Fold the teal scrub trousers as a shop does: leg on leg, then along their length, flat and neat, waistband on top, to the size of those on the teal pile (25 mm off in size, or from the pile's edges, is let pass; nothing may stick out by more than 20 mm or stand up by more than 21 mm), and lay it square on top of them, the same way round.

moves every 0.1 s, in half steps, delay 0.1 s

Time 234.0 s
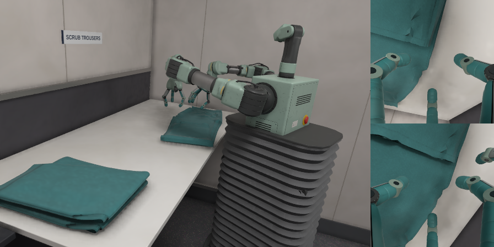C518 R524595647460591491410463524083t500450647i543525647m457525647e618544661 L493595631498599516423509437076t500546647i540477647m460477647e497536551

R506506530514462475500i503501500m497501500 L532512484496482497500t500502500i502499500m498499500
R506506530514462475500t500496500i503502500m497502500 L532512484497482499500t500503500i503498500m498499500
R508506530516462474500i503502500m497502500 L534512483497482499500
R509508531517462476500t500496500i504502500m496502500 L535512485496484497500t500503500i502498500m498499500
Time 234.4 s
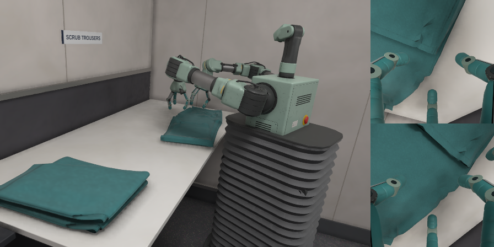C518 R526597653476597491403476500090t500446647i546527647m454527647e610542659 L498598629498599514431508429081t500549647i542476647m458476647e497535550

R508506530517462476500 L535514485496484497500m498499500
R508508530514462475500t500496500i503502500m497502500 L535516485496484497500t500502500i502499500m497498500
R508508530514462475500 L535514485496482497500e507492505
R510510529513462476500t500496500i504502500m497502500 L534514483496482497500t500502500i503499500m498498500
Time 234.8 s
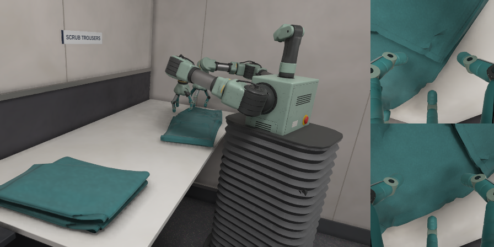C518 R527599659493600496403492475098t500442647i549528647m451529647e602542655 L504601627498599512438508422086t500551647i544475647m456475647e497534550

R511510530510460484500 L535514485496482497500t500502500
R513510531507460492500t500497500i503502500m497502500 L533514486497482499500t500503500i503499500m498499500
R515512535504458498500t500497500i503502500m497502500 L533514486497482499500i502499500
R519516538503458501500m497502500 L533514486495482498500t500503500i502498500m497499500
